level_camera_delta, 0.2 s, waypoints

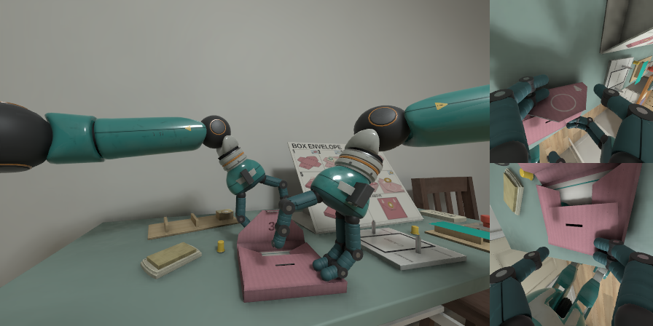R 87 140 264, -55 83 -5, 83 56 9, 66, tips 0 -42 142, 12 40 143, -12 41 143. L 64 125 401, 56 83 9, 81 -56 15, 67, tips 0 43 142, 12 -41 143, -12 -42 143. Base. Head 9 0. Camera 192, 0 0 100, 100 0 0

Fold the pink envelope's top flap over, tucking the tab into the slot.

R501507500500500501510t500500500i500502500m500518501 L501488478495489499499t500500499i500500500m500501500 E499500
